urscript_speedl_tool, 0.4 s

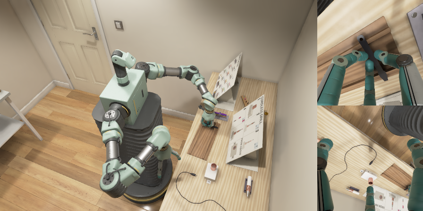R -51 1035 561, 0 100 0, 30 0 95, 142, tips 0 -82 147, 71 41 147, -71 41 147. L 260 1280 981, 0 100 0, 44 0 90, 12, tips 0 18 147, 11 -7 146, -9 -7 146. Base. Camera 2101, -6 73 68, 100 8 0

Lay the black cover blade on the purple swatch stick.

speedl(in_tool([0.000, 0.000, 0.000, 0.00, 0.00, 0.00]), a=5) # right
rq_move(0) # right
set_thumb([0.000, 0.000, 0.000]) # right
set_index([0.000, 0.000, 0.000]) # right
set_middle([0.000, 0.000, 0.000]) # right
speedl(in_tool([-0.011, 0.047, -0.119, 0.00, 0.00, -0.05]), a=5) # left
rq_move(255) # left
set_thumb([0.000, 0.000, 0.000]) # left
set_index([0.004, -0.002, 0.003]) # left
set_middle([-0.003, 0.003, 0.000]) # left
set_base([0.000, 0.000, 0.000])
